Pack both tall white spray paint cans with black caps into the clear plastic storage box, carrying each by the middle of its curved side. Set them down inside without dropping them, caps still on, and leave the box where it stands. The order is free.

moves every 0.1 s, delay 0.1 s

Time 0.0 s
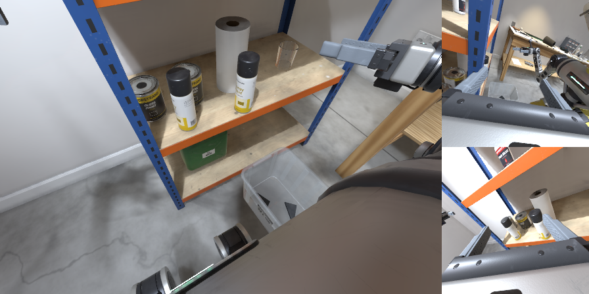C554 R550546339425513565566529570110e583594256 L435525305594515530532486406110e393566237

hold
R499503504498500499500
R498509511496499497500
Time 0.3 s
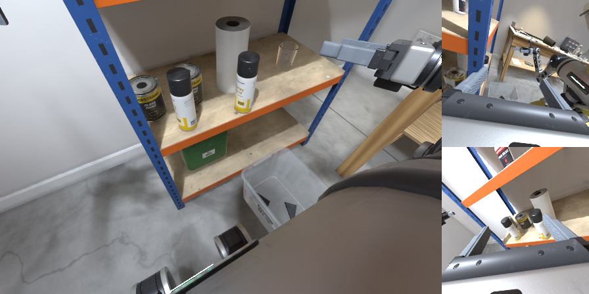C554 R550547340425514565566529569110e584593257 L435525305594515530532486406110e393566237

R496517519494499494500
R494524527492499491500
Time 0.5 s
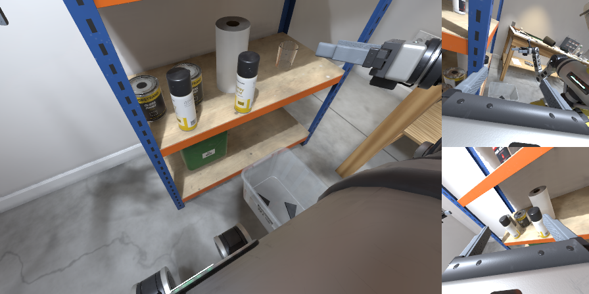C554 R549550344425520564566529569110e587592259 L435525305594515530532486406110e393566237

R491531531491500488500
R488537531492501486500
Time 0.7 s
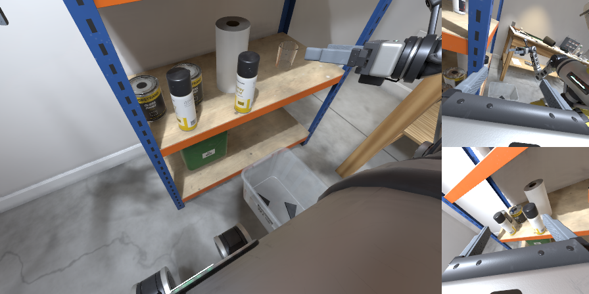C554 R547557351427530562569528567110e591589264 L435525305594515530532486406110e393566237

R485540527495502484500
R484542523497502483500
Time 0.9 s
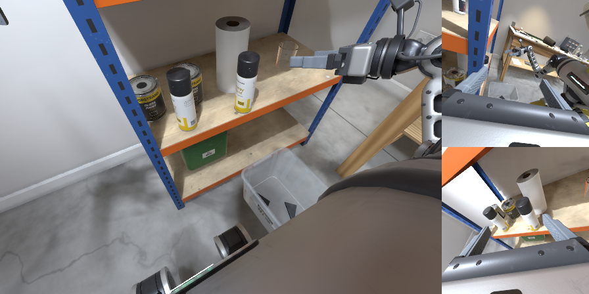C554 R544566357432541561572523565110e593587267 L435525305594515530532486406110e393566237

R484544518497502483500
R484546515497502483500
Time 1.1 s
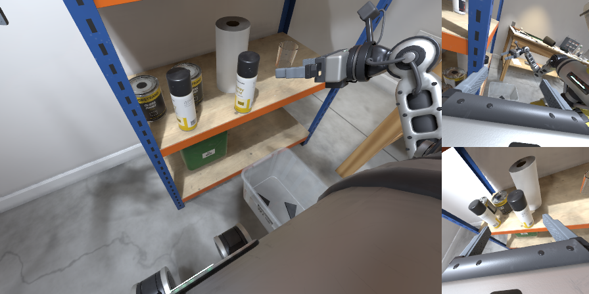C554 R539578362440553560576513564110e594586270 L435525305594515530532486406110e393566237

R486545513497502484500
R489542510496501486500
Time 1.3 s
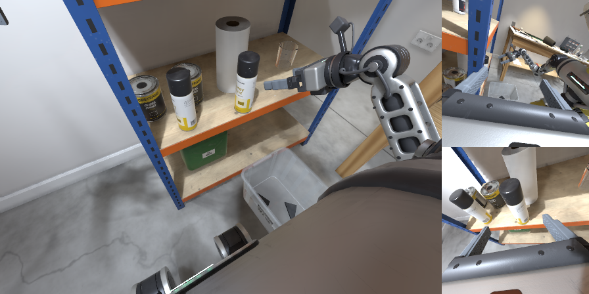C554 R537585364446559560577507563110e594585273 L435525305594515530532486406110e393566237

R492533508496500489500
R495522505497500493500
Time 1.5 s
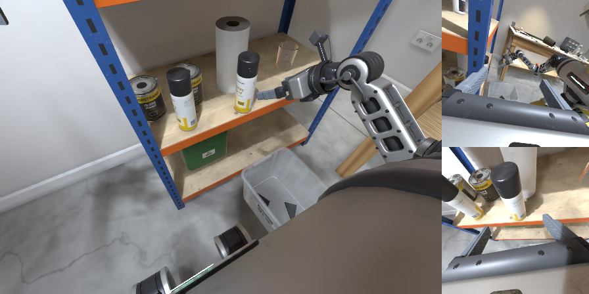C554 R535594366452566558578501563110e594585275 L435525305594515530532486406110e393566237

R497512503498500496500
R498506501
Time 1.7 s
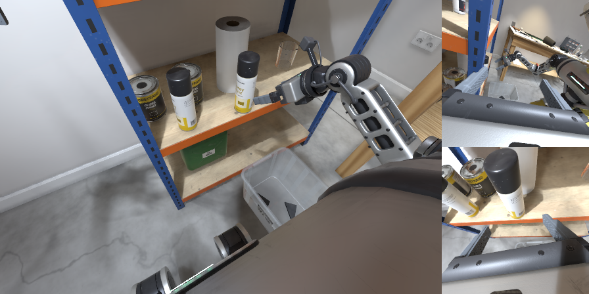C554 R534596366454568557578500563110e593585277 L435525305594515530532486406110e393566237

R500502500
R500501500500500500500
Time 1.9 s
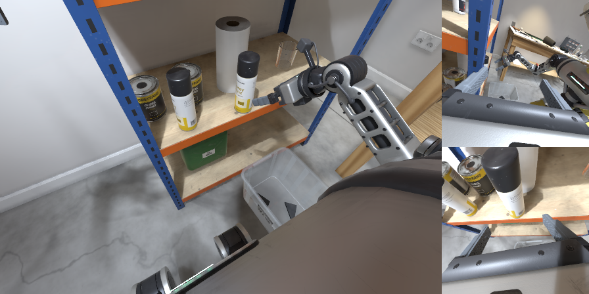C554 R534596366454568557578500563110e593585277 L435525305594515530532486406110e393566237

hold
hold
R499500501
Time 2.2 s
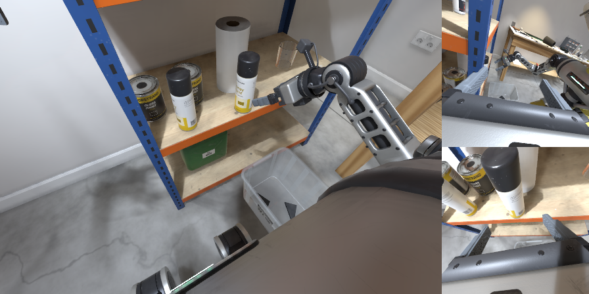C554 R534596366454568557578500563110e593585277 L435525305594515530532486406110e393566237

R495504506
R489508514
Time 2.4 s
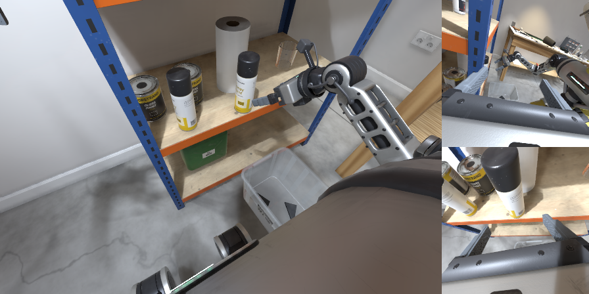C554 R534597367454568557578500563110e593585278 L435525305594515530532486406110e393566237

R481512523e483506522
R476513530e476507527
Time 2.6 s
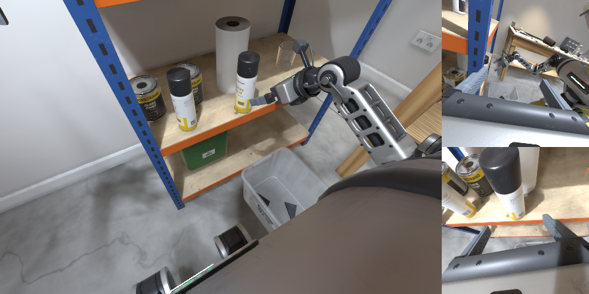C554 R531599371454568557578500563110e589586282 L435525305594515530532486406110e393566237

R475511531
R477508529
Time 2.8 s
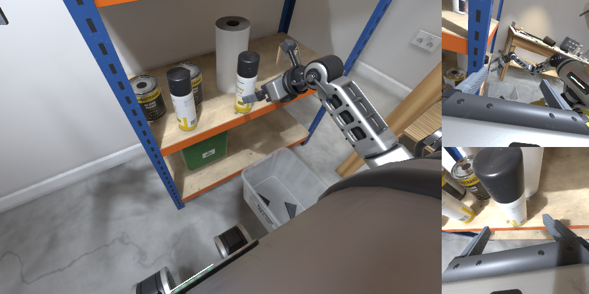C554 R525602378454568557578500563110e584587289 L435525305594515530532486406110e393566237

R482506522
R488503515
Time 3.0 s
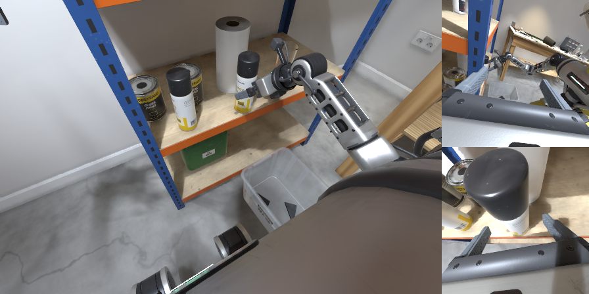C554 R521603384454568557578500563110e580587293 L435525305594515530532486406110e393566237

R494500508
hold
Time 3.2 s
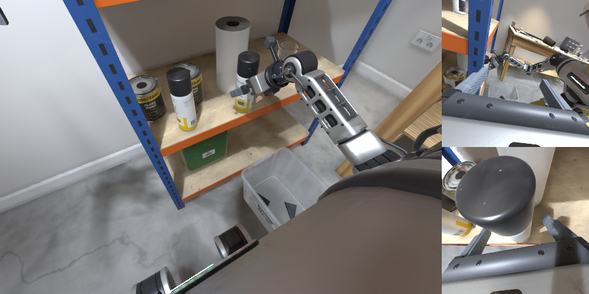C554 R518604386454568557578500563110e578587295 L435525305594515530532486406110e393566237

hold
hold
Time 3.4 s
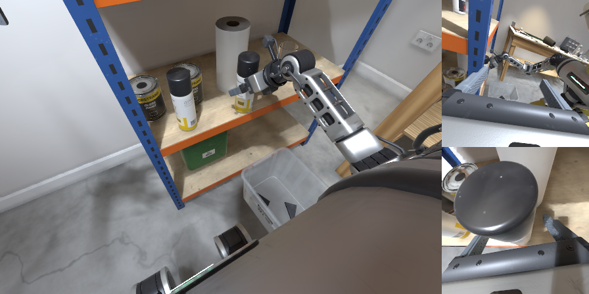C554 R518604386454568557578500563110e578587295 L435525305594515530532486406110e393566237

R500500500500500500460
R500500500500500500460
R500500500500500500460
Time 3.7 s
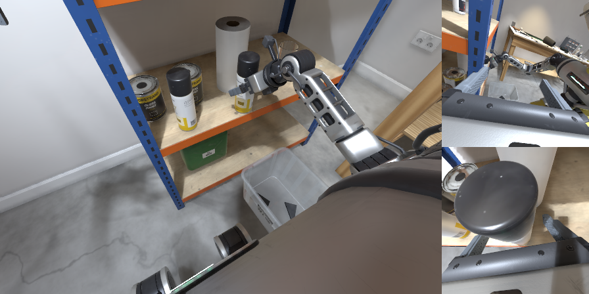C554 R518604386454568557578500563078e578587295 L435525305594515530532486406110e393566237

R500500500500500500460
R500500500500500500460
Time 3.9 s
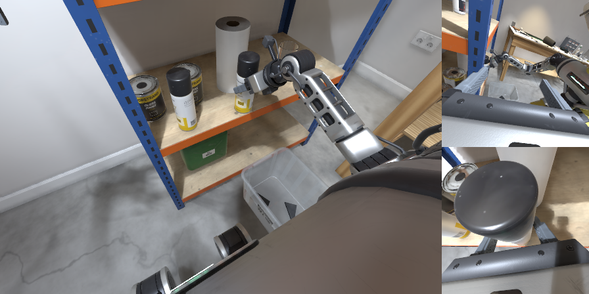C554 R518604386454568557578500563065e578587295 L435525305594515530532486406110e393566237

R500500500500500500490
R501496499500500500490
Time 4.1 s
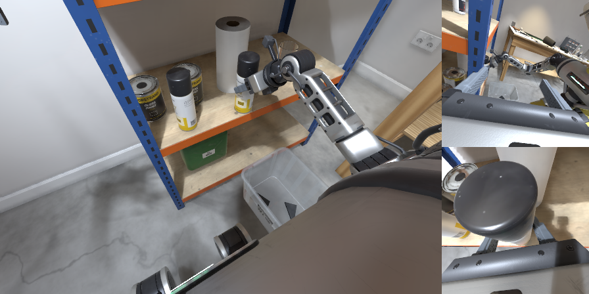C554 R518604386454568557578500563065e578587295 L435525305594515530532486406110e393566237

R502488498500500500490
R507479492
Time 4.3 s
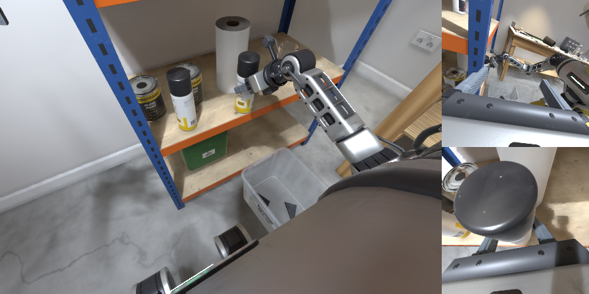C554 R519602386454569557578500563065e578587295 L435525305594515530532486406110e393566237

R516475481501502500500
R526482471500505499500e521500476
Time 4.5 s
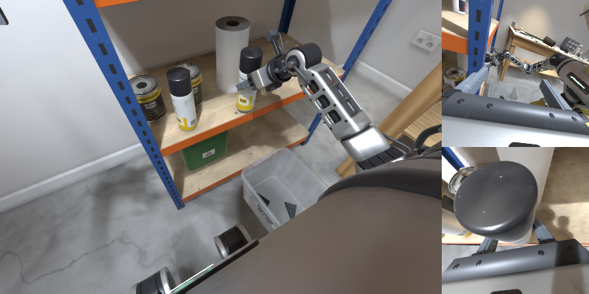C554 R523596380456568558579500561065e582586293 L435525305594515530532486406110e393566237

R534494466500509498500
R538510466500513498500
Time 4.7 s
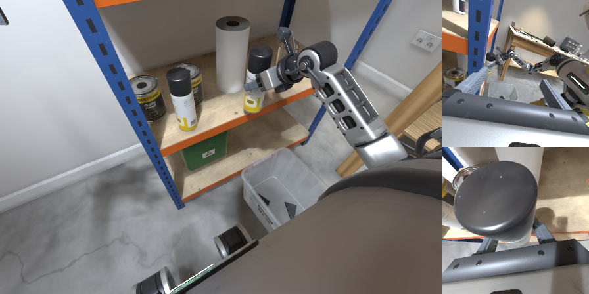C554 R529595375460569560582499557065e587586286 L435525305594515530532486406110e393566237

R539524471501515499500
R537533477501514501500
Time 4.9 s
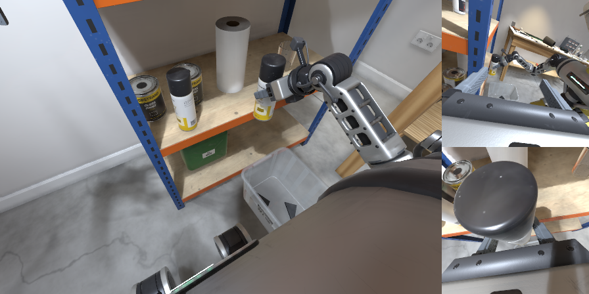C554 R539602367468569565589498545065e589588275 L435525305594515530532486406110e393566237

R535538482501511502500
R534542485501507502500
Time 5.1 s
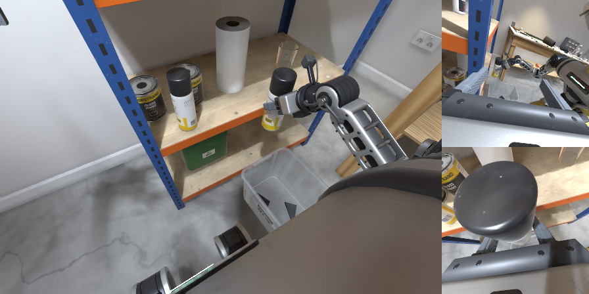C554 R545608364471568567592499540065e589590264 L435525305594515530532486406110e393566237

R532544487501503502500
R528543489501500502500
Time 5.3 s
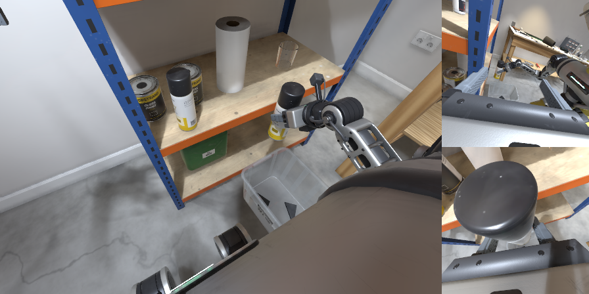C554 R552618362472567569593501537065e590589256 L435525305594515530532486406110e393566237

R526540491501499502500
R521533493501498502500
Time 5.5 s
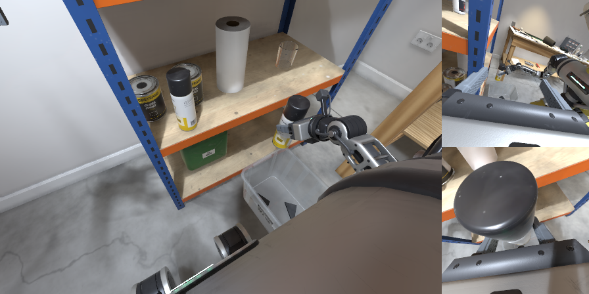C554 R557627360470566569592502538065e592588252 L435525305594515530532486406110e393566237

R515524495500497502500
R508513498500498501500
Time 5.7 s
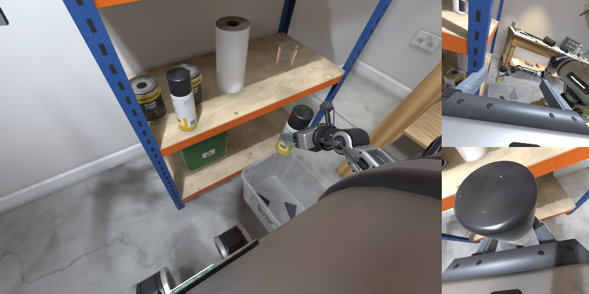C554 R561634359467566568591503541065e595585252 L435525305594515530532486406110e393566237

R504505499
hold
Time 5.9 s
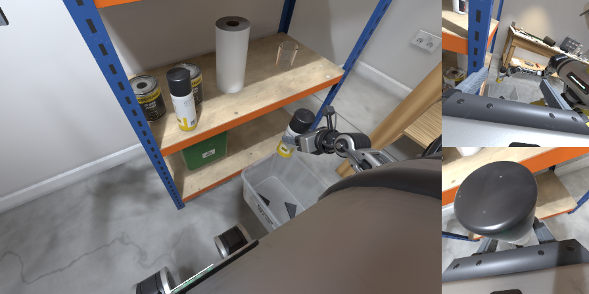C554 R562635359467565568591503541065e595585252 L435525305594515530532486406110e393566237

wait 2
R499500500 L500501500
R499505500e500506500 L500506500e500506500
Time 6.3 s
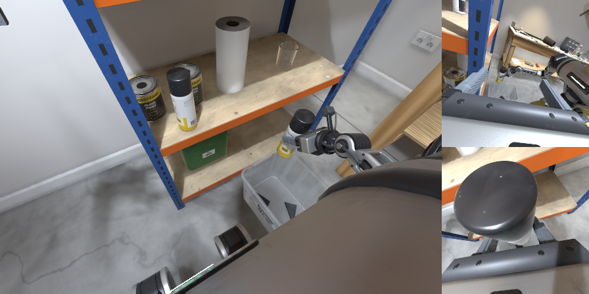C554 R562635359467565568591503541065e595585252 L435525305594515530532486406110e393566237

R500512500e501513499 L500513500e500514500
R500518500e501519499 L500519500e500520500
